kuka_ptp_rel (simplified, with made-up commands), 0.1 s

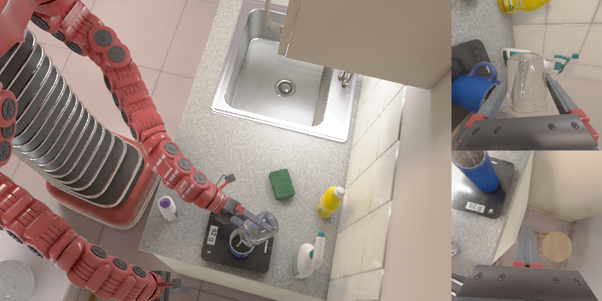R joints 74 35 -33 -4 -145 18 -41, 730 -365 110, 47 18 -87, 36 -93 0, 0. L joints -3 22 -18 6 -62 -13 -28, 865 -132 168, 93 -9 -36, 36 12 92, 75. Torso joints 751. Camera 843 -366 1355, -13 33 -94, 92 39 1

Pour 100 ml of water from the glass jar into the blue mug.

R: GRIP(0.1)
L: PTP_REL {A1 1.03, A2 0.37, A3 -0.45, A4 -0.33, A5 1.84, A6 -0.06, A7 0.43}
L: GRIP(65.2)
